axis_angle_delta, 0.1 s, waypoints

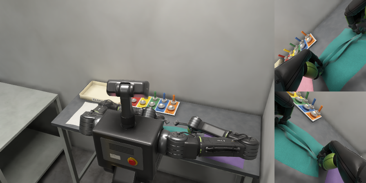R 398 -227 18, 0 0 -100, 99 13 0, 0, tips 13 40 123, 19 52 125, 6 45 63, -10 43 56, -22 42 51. L 397 -33 19, 1 0 -100, -99 15 -1, 0, tips 12 -40 122, 18 -52 124, 7 -45 63, -10 -43 56, -22 -42 51. Base. Camera -787 -394 1172, 76 32 -57, 36 -93 -5

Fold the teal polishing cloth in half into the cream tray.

right position: 0.0 0.1 0.0; rotation: -0.66 0.35 0.67 0.3; gripper: 0.1; thumb: 0.3 0.0 0.0; index: -0.2 -0.1 -0.1; middle: 0.0 0.0 0.3; ring: 0.0 -0.1 0.2; little: 0.0 -0.1 0.1
left position: 0.0 0.1 0.0; rotation: 0.24 0.95 0.19 0.5; thumb: 0.3 0.0 0.0; index: -0.1 0.0 -0.1; middle: 0.0 0.1 0.3; ring: 0.0 0.2 0.2; little: 0.1 0.1 0.2
base: 0.1 0.0 0.0
